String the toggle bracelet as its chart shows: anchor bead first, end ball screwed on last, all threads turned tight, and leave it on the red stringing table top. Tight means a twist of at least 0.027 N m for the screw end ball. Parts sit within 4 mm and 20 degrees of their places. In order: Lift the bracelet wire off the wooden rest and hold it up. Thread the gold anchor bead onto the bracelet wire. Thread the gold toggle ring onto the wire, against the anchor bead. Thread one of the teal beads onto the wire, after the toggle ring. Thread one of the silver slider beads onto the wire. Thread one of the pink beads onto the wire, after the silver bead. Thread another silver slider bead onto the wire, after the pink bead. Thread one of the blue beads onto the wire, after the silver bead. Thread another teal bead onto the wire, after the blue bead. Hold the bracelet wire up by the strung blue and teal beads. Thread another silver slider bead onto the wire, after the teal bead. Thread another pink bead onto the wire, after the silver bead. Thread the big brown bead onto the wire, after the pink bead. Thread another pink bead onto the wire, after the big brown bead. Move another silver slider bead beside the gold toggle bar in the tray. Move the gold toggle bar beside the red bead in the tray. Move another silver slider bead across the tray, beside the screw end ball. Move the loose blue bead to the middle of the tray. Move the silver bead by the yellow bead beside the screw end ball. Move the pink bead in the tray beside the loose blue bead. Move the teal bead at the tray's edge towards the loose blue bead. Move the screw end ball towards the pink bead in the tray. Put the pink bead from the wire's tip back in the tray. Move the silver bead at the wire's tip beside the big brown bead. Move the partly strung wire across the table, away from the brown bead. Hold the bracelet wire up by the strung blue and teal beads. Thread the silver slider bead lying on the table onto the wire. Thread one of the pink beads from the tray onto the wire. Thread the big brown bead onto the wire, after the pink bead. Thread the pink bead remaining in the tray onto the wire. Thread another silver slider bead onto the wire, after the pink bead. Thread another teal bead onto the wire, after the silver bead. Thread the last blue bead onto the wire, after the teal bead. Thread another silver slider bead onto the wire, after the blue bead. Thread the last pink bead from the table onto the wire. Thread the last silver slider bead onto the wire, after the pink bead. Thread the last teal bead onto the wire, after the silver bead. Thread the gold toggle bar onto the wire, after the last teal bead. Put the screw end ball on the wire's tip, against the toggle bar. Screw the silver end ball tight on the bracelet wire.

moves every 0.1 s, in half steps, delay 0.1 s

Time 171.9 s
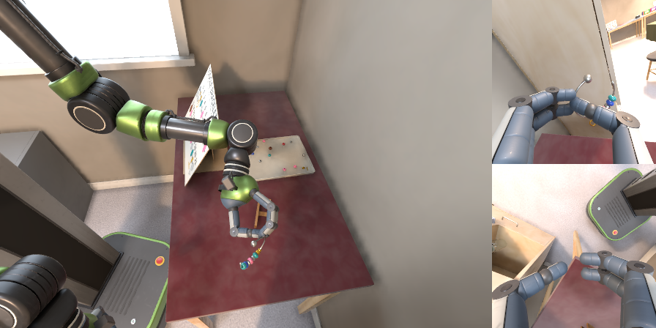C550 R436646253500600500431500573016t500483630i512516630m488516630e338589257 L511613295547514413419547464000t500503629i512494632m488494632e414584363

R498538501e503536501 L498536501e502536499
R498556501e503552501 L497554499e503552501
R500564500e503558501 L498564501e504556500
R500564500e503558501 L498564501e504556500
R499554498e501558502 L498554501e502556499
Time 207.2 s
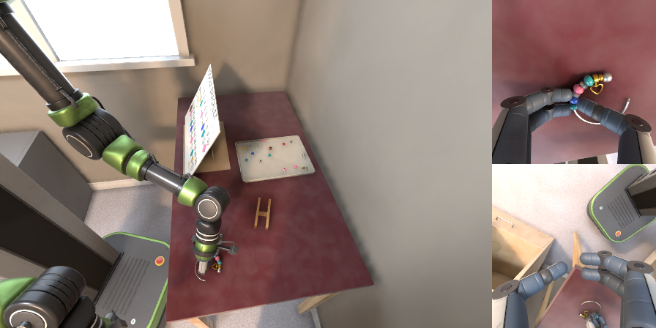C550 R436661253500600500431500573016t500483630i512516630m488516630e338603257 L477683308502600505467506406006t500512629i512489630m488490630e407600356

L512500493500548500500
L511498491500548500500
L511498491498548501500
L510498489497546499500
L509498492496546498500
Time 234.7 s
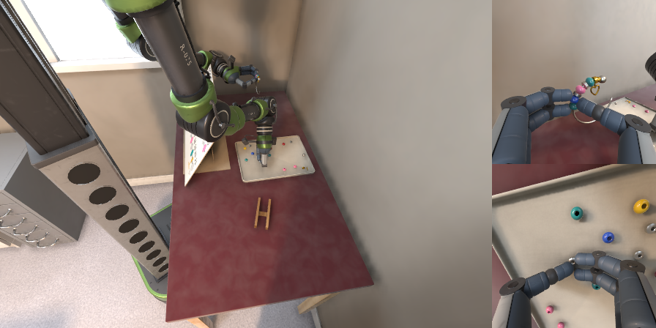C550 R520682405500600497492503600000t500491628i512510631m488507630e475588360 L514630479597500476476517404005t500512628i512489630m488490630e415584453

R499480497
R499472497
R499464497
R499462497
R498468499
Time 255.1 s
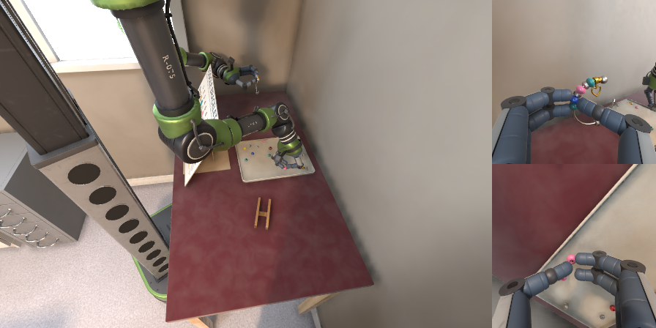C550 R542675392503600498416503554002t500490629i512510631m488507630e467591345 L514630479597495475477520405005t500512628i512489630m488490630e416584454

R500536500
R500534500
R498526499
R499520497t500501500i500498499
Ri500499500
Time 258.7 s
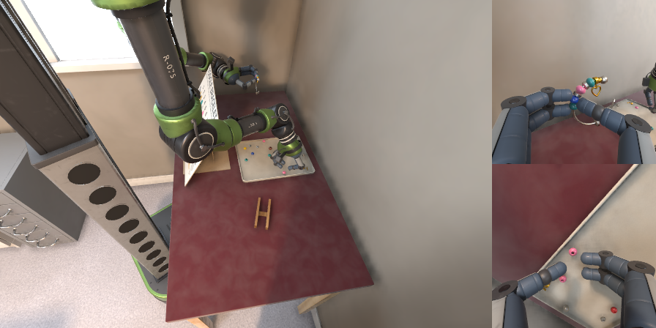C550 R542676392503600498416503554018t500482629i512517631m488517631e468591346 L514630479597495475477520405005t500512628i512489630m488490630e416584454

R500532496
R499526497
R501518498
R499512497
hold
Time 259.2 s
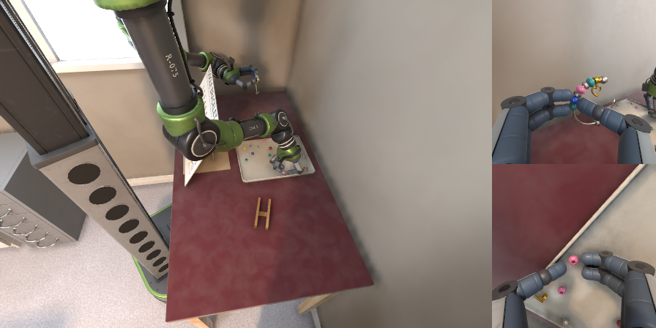C550 R542682392503600498416503554018t500482629i512517631m488517631e469590347 L514630479597495475477520405005t500512628i512489630m488490630e416584454

hold
Rt500504500i500496500m500496500
Ri500495500m500495500
Rt500504500i500495500m500495500
Rt500504501i500495500m500495500
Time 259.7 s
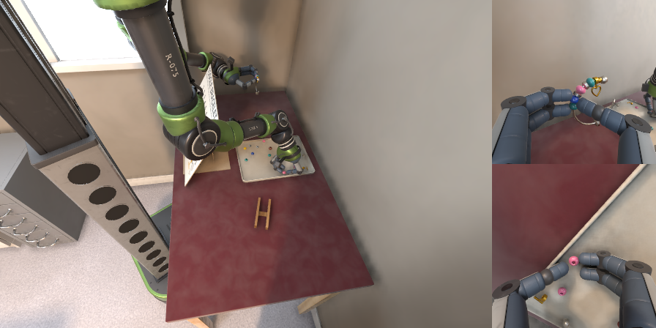C550 R542682391503600498416503554012t500485629i512514631m488514631e470590348 L514630479597495475477520405005t500512628i512489630m488490630e416584454

Rt500504501i500495500m500495500
Rt500504501i500495500m500495500
Rt500499500i500501500m500495500
R496502499500500500500t500501500i500499499m500500499
Rt500503498i500497498m500500499
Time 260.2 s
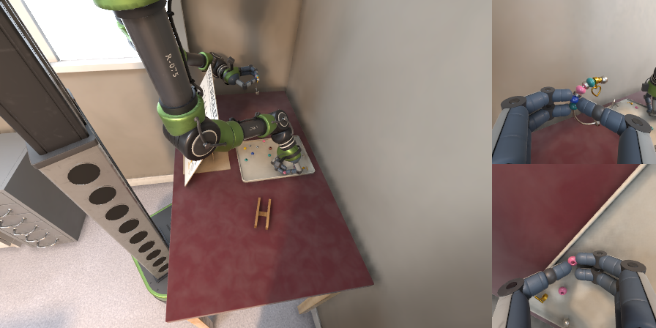C550 R543682391503600498416503554004t500488630i512511632m488507631e470590348 L514630479597495475477520405005t500512628i512489630m488490630e416584454

Rt500504498i500496498m500500499
hold
hold
hold
R499494497
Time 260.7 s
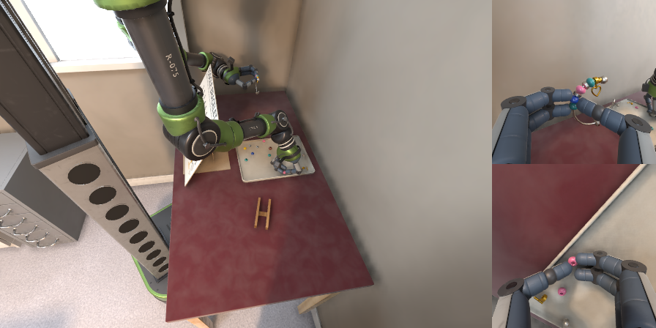C550 R542682391503600498416503554003t500489629i512511631m488507630e469590348 L514630479597495475477520405005t500512628i512489630m488490630e416584454

R499488497
R499480497
R498472499
R500464500
R500460500
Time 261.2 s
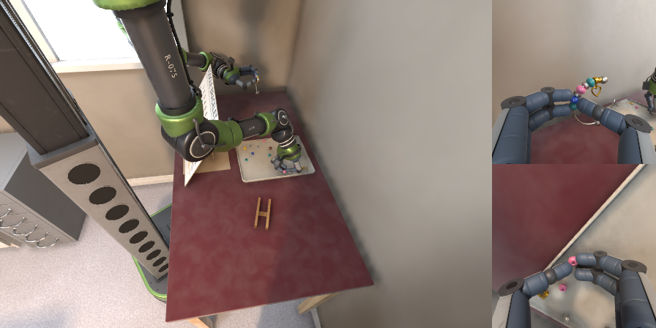C550 R542679391503600498416503554003t500489629i512511631m488507630e469590347 L514630479597495475477520405005t500512628i512489630m488490630e416584454

R500468500
hold
hold
Lt500497499m500506496
hold
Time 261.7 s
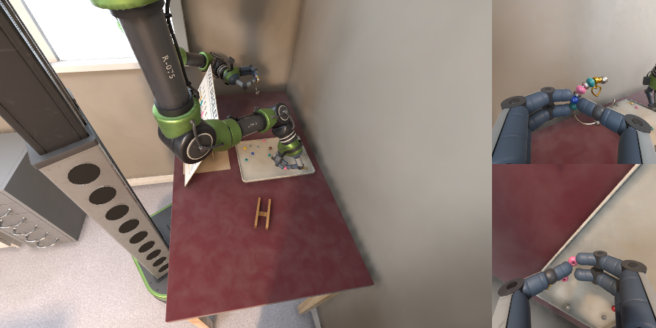C550 R542675391503600498416503554003t500489629i512511631m488507630e467591345 L514630479597495475477520405005t500512628i512489630m488490630e416584454

hold
hold
hold
hold
hold
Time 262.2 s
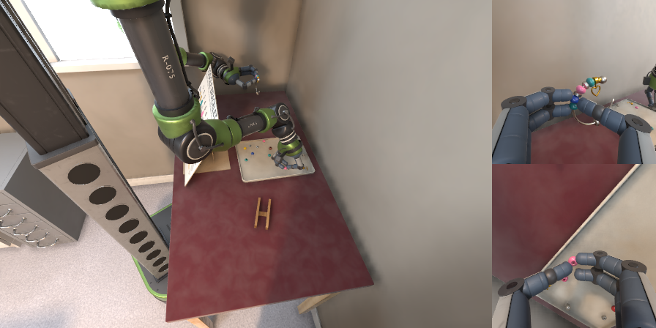C550 R542675391503600498416503554003t500489629i512511631m488507630e467591345 L514630479597495475477520405005t500512629i512490630m488490630e416584454

hold
hold
hold
hold
hold
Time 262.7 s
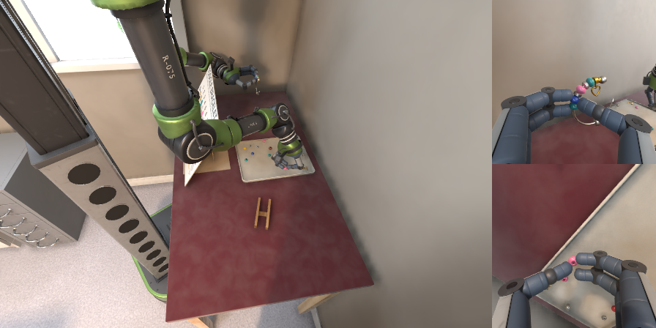C550 R542675391503600498416503554003t500489629i512511631m488507630e467591345 L514630479597495475477520405005t500512629i512490630m488490630e416584454

hold
hold
hold
Rt500502500i500495498
hold
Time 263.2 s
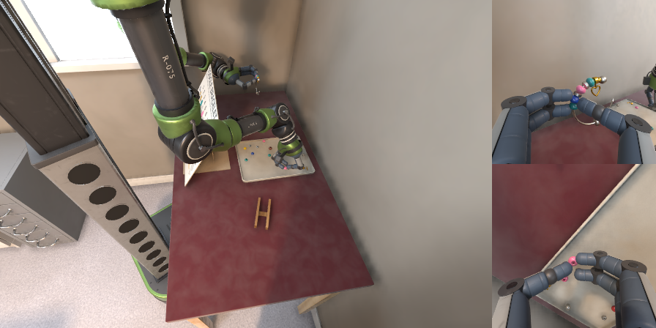C550 R542675391503600498416503554003t500489629i512511631m488507630e467591345 L514630479597495475477520405005t500512629i512490630m488490630e416584454

hold
hold
R497488503503492499500
R494474511504482500500 Lt500495498i500503499m500505497
R486452533507470498500
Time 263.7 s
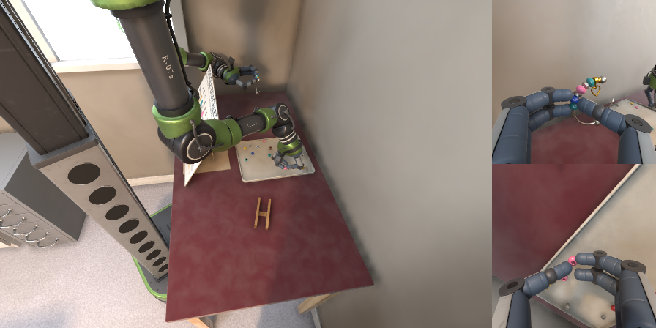C550 R542674392503600499415503553003t500489630i512511631m488507630e467591345 L514631479597495475477520405005t500512629i512490630m488490630e416584454

R477434556510462497500
R468420580511458498500
R460416596511458498500
R457414606511460500500
R455418611511464500500
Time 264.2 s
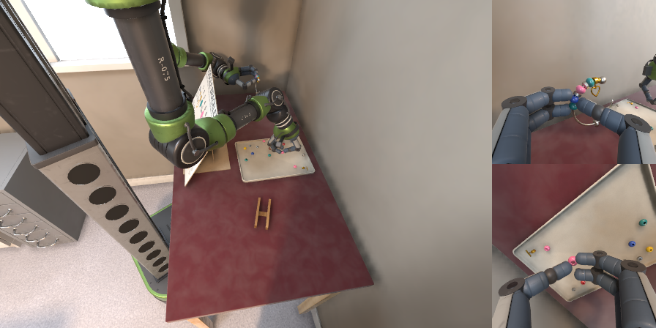C550 R538662404504600506405502531003t500489630i512511631m488507630e463591342 L514630479597495475477520405005t500512629i512489631m488490630e416584454

R454418613509466499500
R455420616509468499500
R453422615508468501500
R452424617508468501500
R452424619510466502500
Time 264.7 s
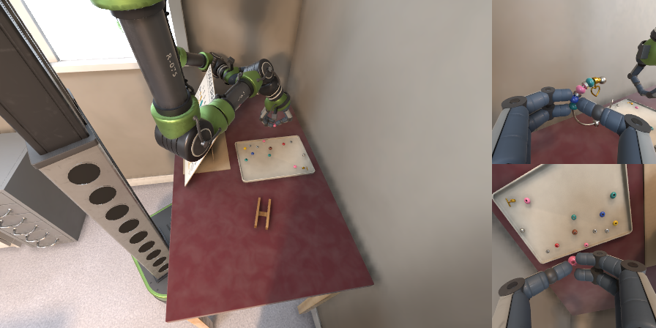C550 R529646426503599512400502509003t500489630i512511631m488507630e466591346 L514630479597495475477520405005t500512629i512489631m488490630e416584454

R452426619511466500500
R452428619511462500500
R454432617511460500500
R457440610511456498500
R462452597513456499500
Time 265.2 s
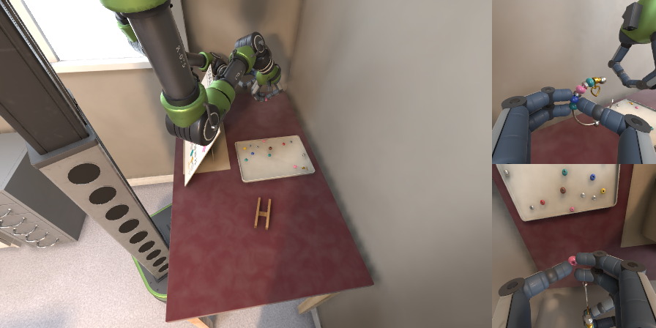C550 R520633449499598518401502486003t500489630i512511631m488507630e469589357 L514630479597495476477520405005t500512629i512489631m488490630e416584454

R472470569511460498500
R482484542511468500500
R491494518506478500500
hold
hold
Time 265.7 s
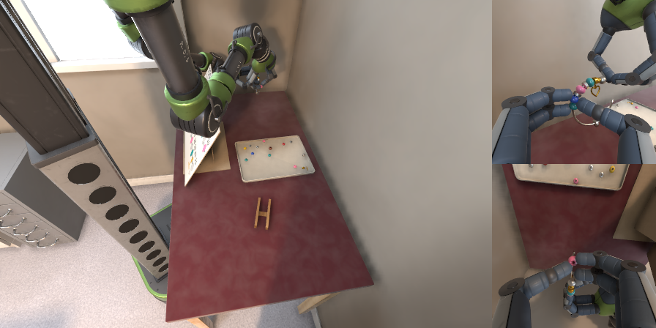C550 R516628461495597523407504464003t500489630i512511631m488507630e471588362 L514630479597495475477520405005t500512629i512489631m488490630e416584454

hold
hold
R497510503
R495522509
R494528511
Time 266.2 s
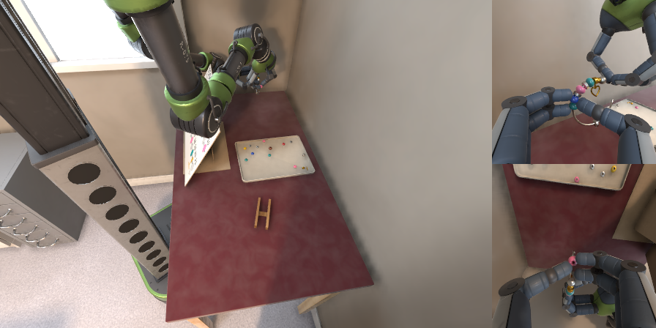C550 R516629461495597523407504463003t500489630i512511631m488507630e471588362 L514631479597495475477520405005t500512629i512489631m488490630e416584454

R495528509
R496522505
R497516501
R497512501
R498510499
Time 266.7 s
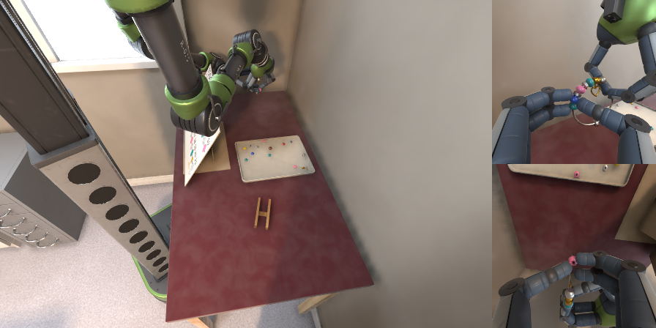C550 R515634463495597523407504463003t500489630i512511631m488507630e471588363 L514631479597495475477520405005t500512629i512489631m488490630e416584454

R498510499
R498508499 Lt500496497i500504497m500504497
hold
hold
hold
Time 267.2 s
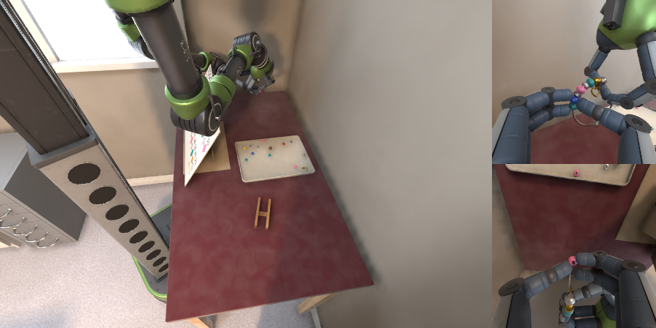C550 R515636463495597523407504463003t500489630i512511631m488507630e471588363 L514631479597495475477520405005t500512628i512490630m488489630e416584454

hold
R501502498
R500504500
R500506500
R498506499
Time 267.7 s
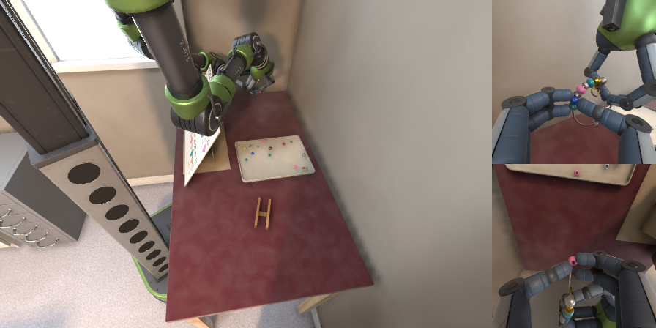C550 R515636464495597523407504463003t500489630i512511631m488507630e471588363 L514630479597495475477520405005t500512628i512490630m488489630e416584454

R498504499
hold
hold
hold
hold
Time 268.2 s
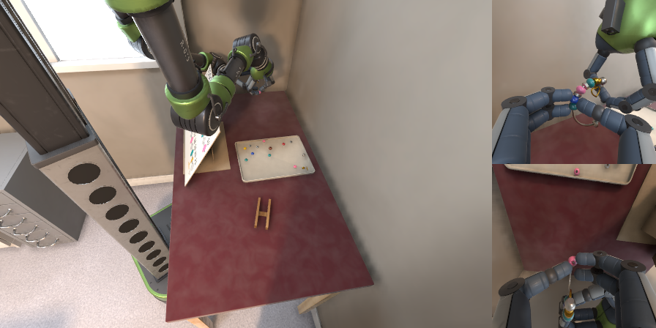C550 R515637464495597523407504463003t500489630i512511631m488507630e471588363 L514630479597495475477520405005t500512628i512490630m488489630e416584454

hold
hold
hold
hold
hold
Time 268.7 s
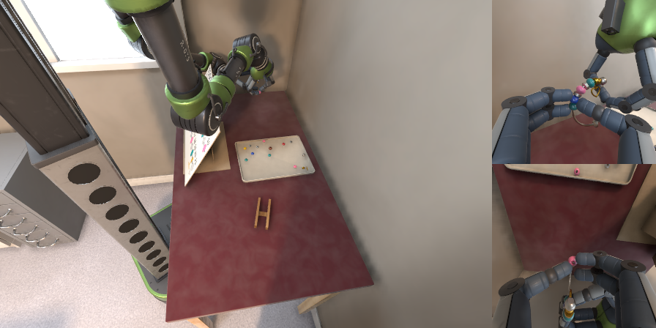C550 R515637464495597523407504463003t500489630i512511631m488507630e471588363 L514631479597495475477520405005t500512628i512490630m488489630e416584454

Lt500496499m500504499
hold
hold
hold
hold
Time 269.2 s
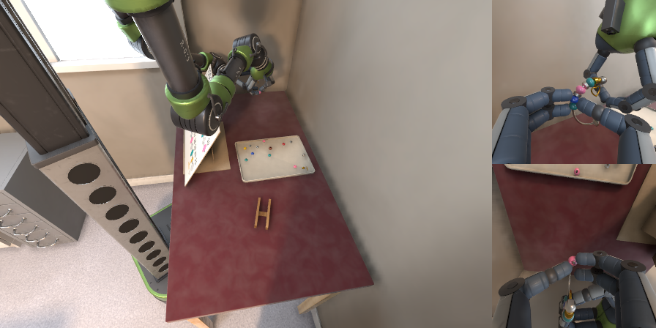C550 R515637464495597523407504463003t500489630i512511631m488507630e471588363 L514630479597495475477520405005t500512629i512489630m488489630e416584454

hold
hold
hold
Rm500499500
Rt500501500i500498499
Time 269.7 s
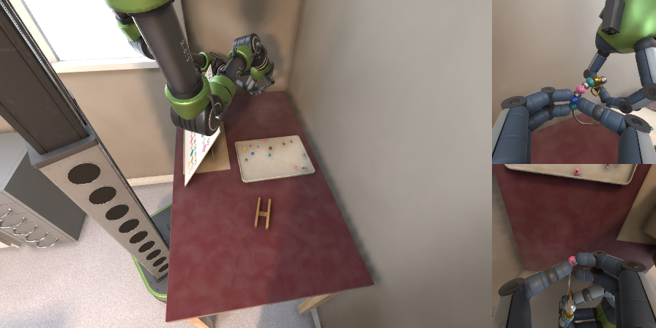C550 R515637464495597523407504463003t500489630i512511631m488507630e471588363 L514630479597495475477520405005t500512629i512489630m488489630e416584454

Rt500499500i500501500m500501500
Rt500498500i500502500m500503500
Rt500497500i500503500m500504500
Rt500493500i500507500m500509501
Rm500509501
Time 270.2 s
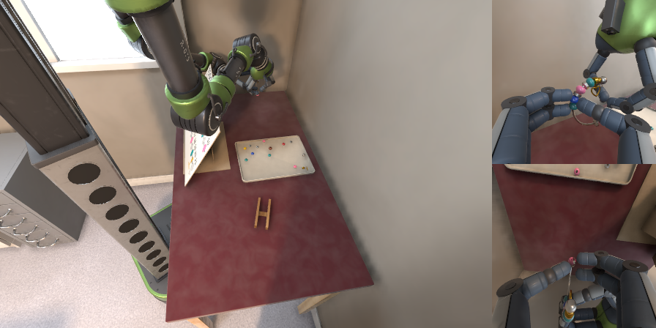C550 R515637464495597523407504463008t500486630i512513631m488509630e471588363 L514631479597495475477520405005t500512629i512489630m488489630e416584454

hold
Ri500501499
hold
hold
R499498497
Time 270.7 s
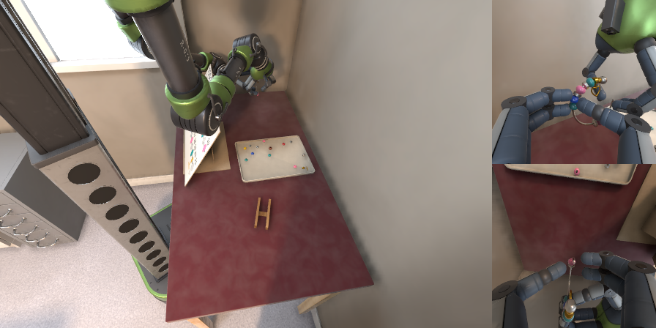C550 R515637464495597523407504463019t500481630i512517631m488517631e471588363 L514631479597495475477520405005t500512629i512489630m488489630e416584454

R500494496
R500486494
R501478492i500501500m500501500
R503478480499508502500
R509488465496518505500
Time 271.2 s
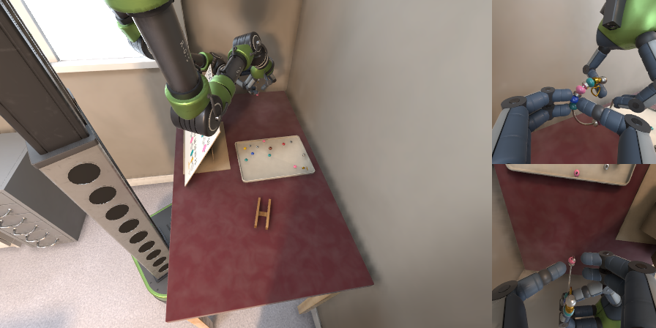C550 R515635463495597523407504463020t500481630i512518630m488518631e471588363 L514631479597495475477520405005t500512629i512489630m488489630e416584454

R516508440493530506500
R525530415491536507500
R530552400488540508500
R535570394486542508500
R534586402485544507500
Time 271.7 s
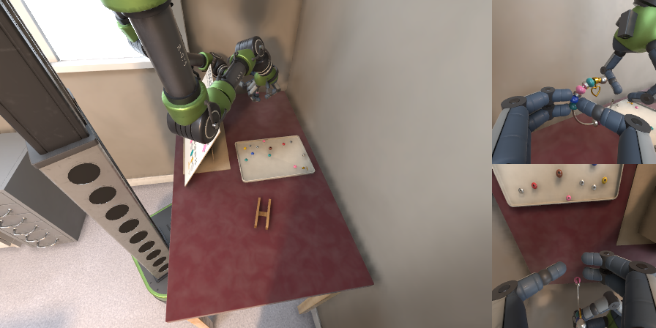C550 R519639451495598520402499482020t500481630i512518630m488518631e470589358 L514631479597495475477520405005t500512629i512489630m488489630e416584454

R535600411483544505500
R533608423482542504500
R531614428480538501500
R530614430481536499500
R528614431482532496500
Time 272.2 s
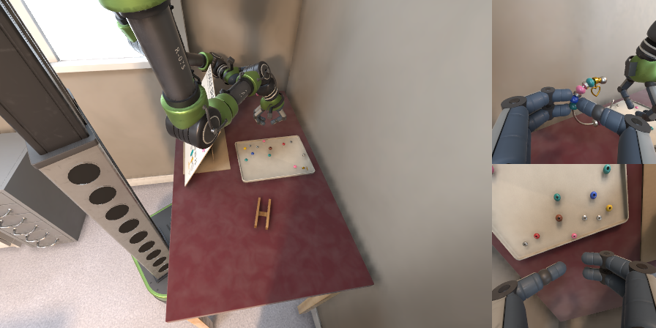C550 R526659435496599510401495510020t500481630i512518630m488518631e470590355 L514631479597495476477520405005t500512629i512489630m488489630e416584454

R522600440485528494500
R515582452486522493500
R509554469
R504530484492508497500
hold
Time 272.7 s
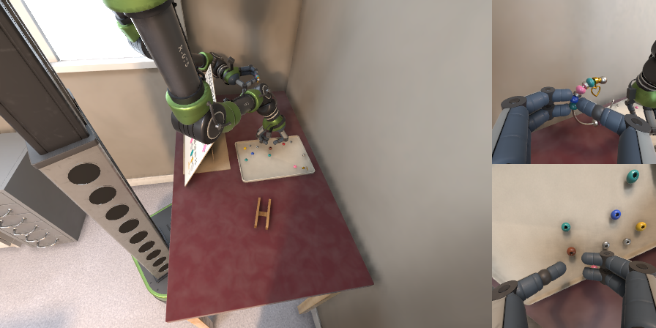C550 R530676425500600501403499526020t500481630i512518631m488518631e472589358 L514630479597495476477520405005t500512629i512489630m488489630e416584454

hold
hold
hold
R500508496500500496500
R501518496501500492500
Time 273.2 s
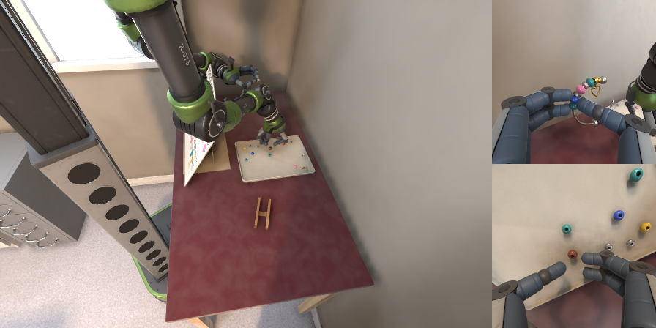C550 R530676425500600500404500527020t500481630i512518630m488518631e473588359 L514630479597495475477520405005t500512629i512489630m488489630e416584454

R501526496
R501528498
R501524498499500497500
R501518498
hold
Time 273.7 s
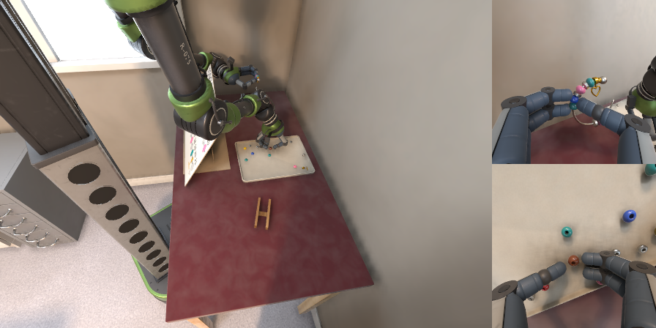C550 R530681424503600500404503527020t500481630i512518631m488518631e473588361 L514630479597495475477520405005t500512629i512489630m488489630e416584454

R499506497
hold
Rt500504500i500496500m500496500
Rt500505500i500495500m500495500
Rm500495500
Rt500505500i500495500m500495500
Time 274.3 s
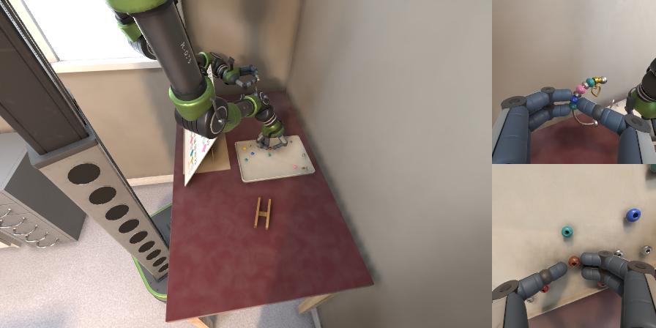C550 R530682424504600499404504527015t500484629i512516631m488516631e474588362 L514630479597495475477520405005t500512629i512489630m488489630e416584454

Rt500504500i500495500m500495500
Rt500499500i500501500m500495500
Ri500501500m500495500
Rm500495500
Rt500500501i500499500m500500499
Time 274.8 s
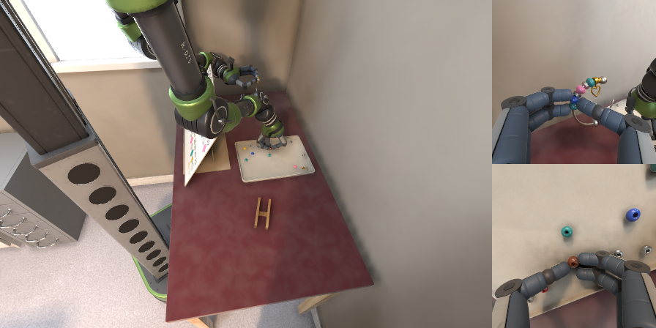C550 R530682424504600499404504527008t500486629i512514631m488510631e474588362 L514630479597495475477520405005t500512629i512489630m488489630e416584454

Rt500502499i500498499m500500499
Rt500503499i500497499m500500499
hold
R499500497
R499494497
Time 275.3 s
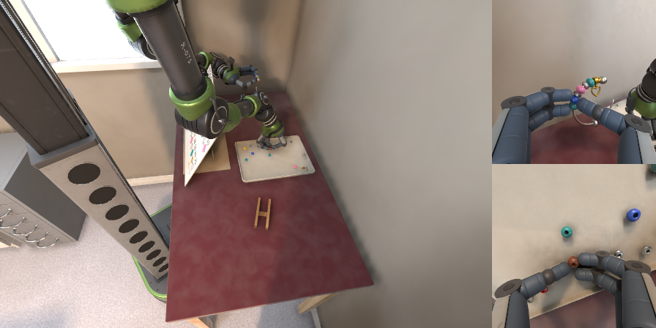C550 R530682424504600499404504527006t500487628i512513630m488507630e474588362 L514630479597495475477520405005t500512629i512489630m488489630e416584454

R499488497
R499480497t500502499
R499472497m500499500
R498464499
R498460499
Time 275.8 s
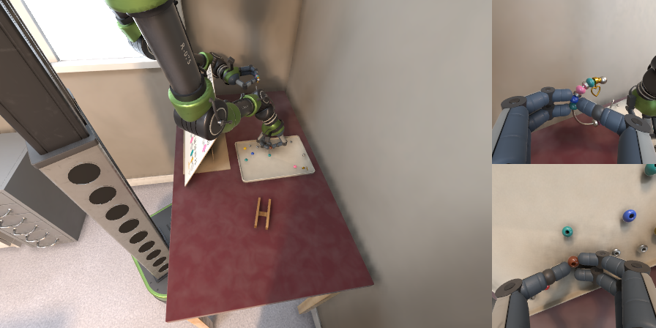C550 R530680424503600499404504527006t500487628i512514631m488507630e473588361 L514630479597495475477520405005t500512629i512489630m488489630e416584454

R499468497i500497499
hold
hold
hold
hold
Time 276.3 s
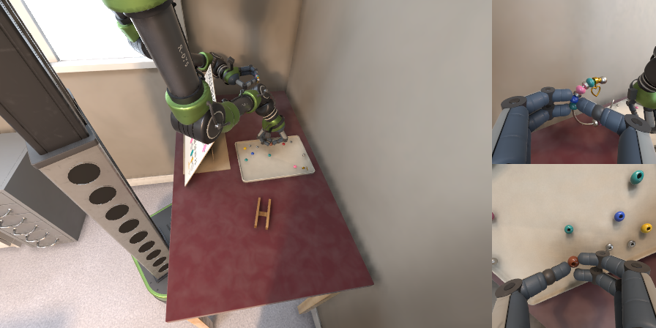C550 R530675424503600499404504527006t500487628i512514631m488506630e472589358 L514630479597495475477520405005t500512629i512489630m488489630e416584454

hold
hold
hold
hold
R497480508504494500500
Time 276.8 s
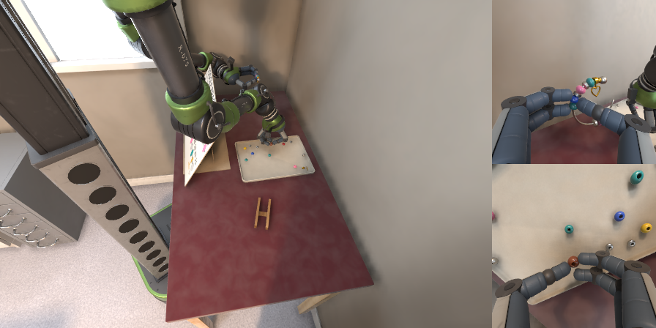C550 R530675424503600499404504527006t500487628i512514631m488506630e472589358 L514630479597495475477520405005t500512629i512489630m488489630e416584454

R494458517510488502500 Lt500495497
R487430534515482501500
R479410550516478502500
R475396563516476502500
R471392572516476502500
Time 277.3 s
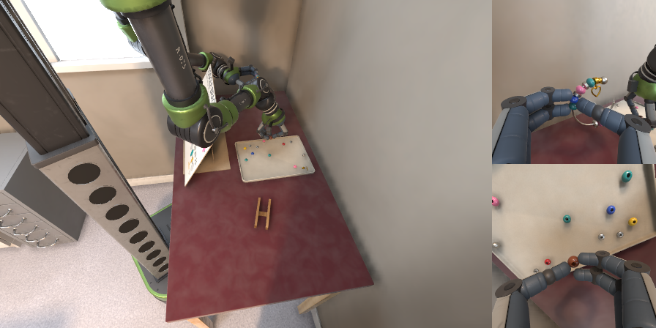C550 R529667428503600505402502520006t500487628i512514631m488506630e470589355 L514630479597495475477520405005t500511628i512489630m488489631e416584454

R468390574518476503500
R465390572518474503500
R462390573518472503500
R460392575519470501500
R461398582517472500500
